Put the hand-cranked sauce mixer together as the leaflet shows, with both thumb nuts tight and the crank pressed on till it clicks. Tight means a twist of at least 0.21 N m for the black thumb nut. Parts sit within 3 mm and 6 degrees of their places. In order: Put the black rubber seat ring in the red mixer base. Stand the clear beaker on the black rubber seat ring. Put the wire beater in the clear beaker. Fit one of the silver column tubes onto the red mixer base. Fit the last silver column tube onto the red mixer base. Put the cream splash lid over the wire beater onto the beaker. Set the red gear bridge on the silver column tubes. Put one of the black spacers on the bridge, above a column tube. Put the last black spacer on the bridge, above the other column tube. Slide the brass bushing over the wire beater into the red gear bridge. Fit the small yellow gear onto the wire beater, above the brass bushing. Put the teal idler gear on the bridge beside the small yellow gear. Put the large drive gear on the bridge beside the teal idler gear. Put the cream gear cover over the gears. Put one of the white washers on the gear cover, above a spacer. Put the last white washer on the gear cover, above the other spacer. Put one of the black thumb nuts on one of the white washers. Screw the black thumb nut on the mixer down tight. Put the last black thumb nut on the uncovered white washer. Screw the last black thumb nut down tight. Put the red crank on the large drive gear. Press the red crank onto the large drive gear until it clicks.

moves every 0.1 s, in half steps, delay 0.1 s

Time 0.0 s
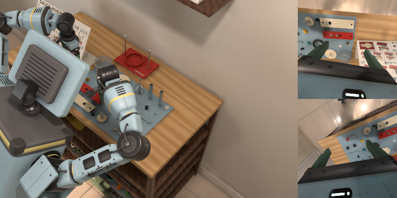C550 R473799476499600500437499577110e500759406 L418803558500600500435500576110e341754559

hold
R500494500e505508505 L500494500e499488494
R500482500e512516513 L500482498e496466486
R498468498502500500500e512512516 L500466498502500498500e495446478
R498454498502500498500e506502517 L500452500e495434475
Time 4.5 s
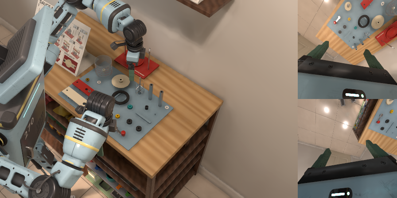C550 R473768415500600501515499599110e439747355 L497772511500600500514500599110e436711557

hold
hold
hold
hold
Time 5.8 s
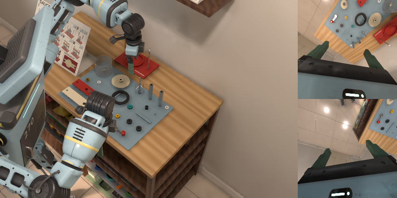C550 R473768415500600501515499599110e438747355 L497769519503600499517500599110e431710562

L491492556497506494500e464498531
L488494558497506496500e462500531
L484490561497508494500e454500534
L480502563495510495500e455508538
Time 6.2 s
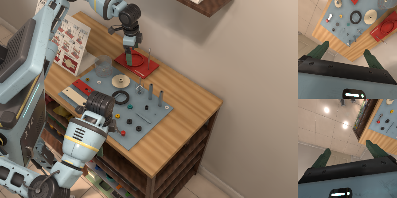C550 R473768415500600501515499599110e438747355 L495767531507600497521501598110e423709569

L480502563493510493500e451512541
L478506562493510493500e451516541
L474512560493514493500e453524543
L471516554491516493500e451526541
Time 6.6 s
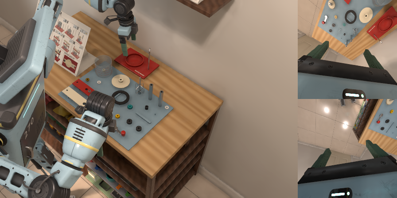C550 R473768415499600501515499599110e438747355 L490768545512599491528505596110e412712578

L470524548491518493500e453532541
L472528544491518493500e455538540
L469536539491520493500e457542538
L468542531491524495500e460544534
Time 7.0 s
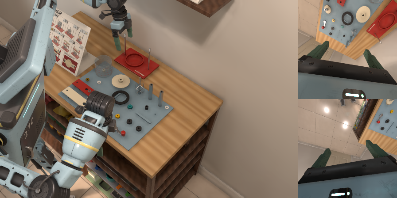C550 R473768415500600501515499599110e438747355 L484773556516597482541510591110e401720588

L469544524493524495500e466546531
L468550518495526495500e470548528
L468552514497528494500e471548526
L467558511500528498500e479548523
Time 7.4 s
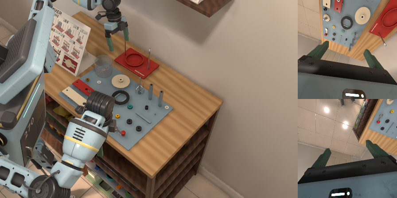C550 R473768415500600501515499599110e438747355 L477783562516595473558513580110e393730595

L467558507502530498500e482546519
L468560502504532499500e486550518
L469558496504532499500e492550515
L470556490504534499500e494548513
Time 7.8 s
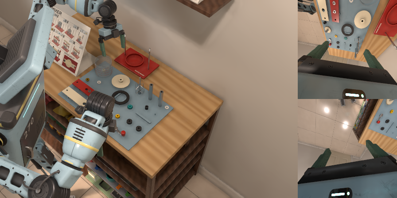C550 R473768415499600501515499599110e438747355 L470796563511595471576511564110e389741600

L472556484506536499500e503544510
L477552479506538497500e503544510
L480546474506540497500e505544509
L482546472506540497500e513544506
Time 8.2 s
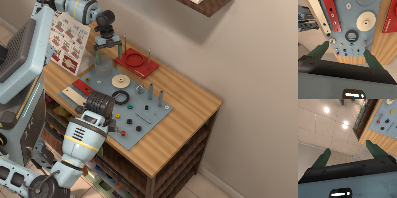C550 R473768415500600501515499599110e438747355 L464808560505596472591508542110e389751602

L484542470506540497500e515534504
L486536468505542495500e518530502
L486532468505542495500e518532502
L488528467505542495500e524526499
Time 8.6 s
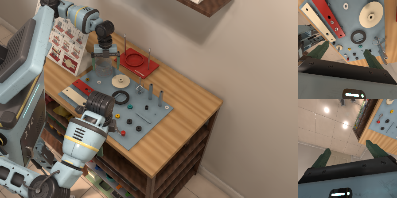C550 R473768415499600501515499599110e438747355 L460818553499597475599504511110e392759603

L490524469505540495500e526520498
L490524471507540495500e524516499
L493516475507538493500e524512497
L493516475507536495500e524512497
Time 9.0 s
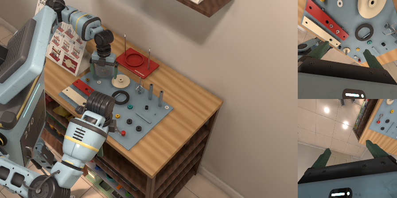C550 R473768415500600501515499599110e439747355 L457824546496598481597500476110e399765602

Re498498500 L495512478507536493500
L495508480507534493500
L494508485509532495500
L494512487510530497500
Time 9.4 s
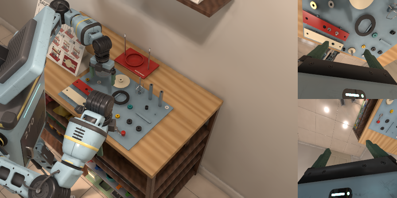C550 R473768415500600501515499599110e438747355 L456826541496599488587497451110e404766601

L498506488507526495500
L499504490505524495500e516502498
L497502492506522497500e514496498
L497502494508518497500e516492498
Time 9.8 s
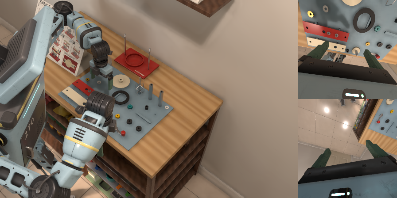C550 R473768415500600501515499599110e438747355 L455827539498600494575498434110e407766600

L499502494506516497500
L499502496504514497500
L500500498504510497500
L498500498504508497500
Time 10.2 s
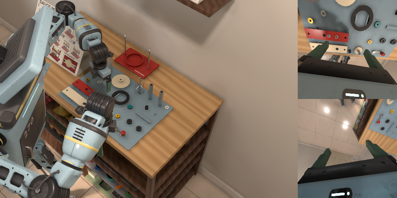C550 R473768415499600501515499599110e438747355 L455828538499600498567499426110e409766600

hold
L500500500500502500500
hold
hold
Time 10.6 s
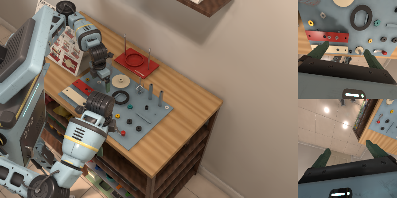C550 R473768415500600501515499599110e438747355 L455828538500600500565500424110e409766600

L519502506500500500460
L538506511500500500460
L554522513500500500460
L565540515500500500460
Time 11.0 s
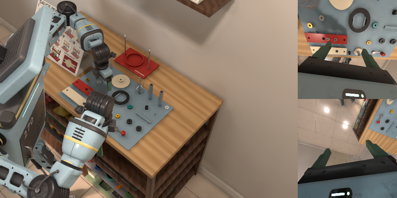C550 R473768415500600501515499599110e438747355 L459828539500600500564500424087e411766599

L567552517502500500460
L563554518502500500470
L550546513
L538538511
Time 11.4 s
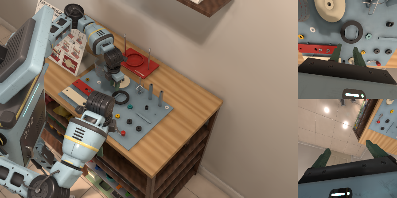C550 R473768415500600501515499599110e438747355 L473839542499600501564501423030e420768596

L523528507
L510516503
L504508499
hold
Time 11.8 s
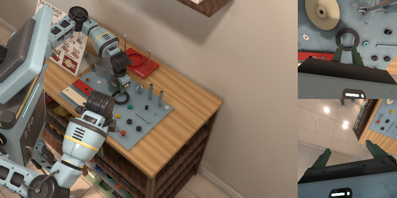C550 R473768415500600501515499599110e438747355 L479845544499600501564501423028e424769594

hold
hold
hold
L500522502500494500500
L498544500500486500500
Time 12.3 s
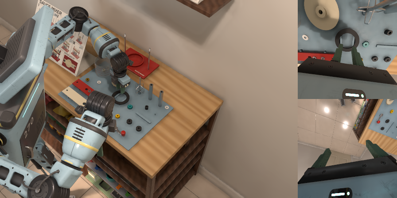C550 R473768415500600501515499599110e438747355 L479846544500600501565501424028e424769594

L498554500498482500500
L500552500498484500500e511508492
L498538500500490500500
L500522500
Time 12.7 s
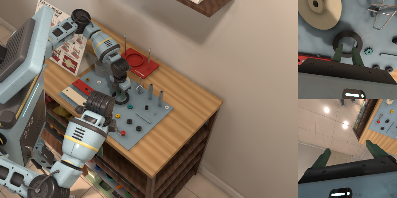C550 R473768415500600501515499599110e438746355 L479858544500600500574500432028e427772592

L498516500
L500510500500502500522
L502506500
L500502500500500500500
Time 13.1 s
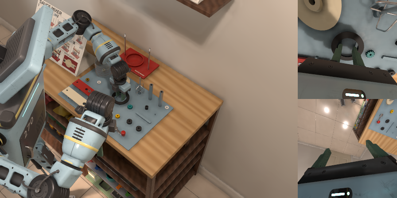C550 R473768415500600501515499599110e438747355 L478860544499600500573500432038e427773592

hold
hold
hold
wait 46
L500482500
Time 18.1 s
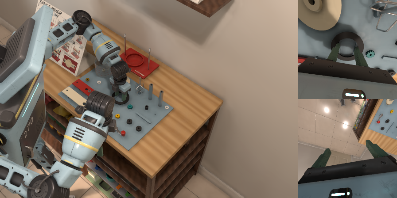C550 R473768415500600501515499599110e438747355 L478860544499600500574500432045e427773591

L500458502
L503428504500498500500
L503408510500496500500
L505406524500492500500
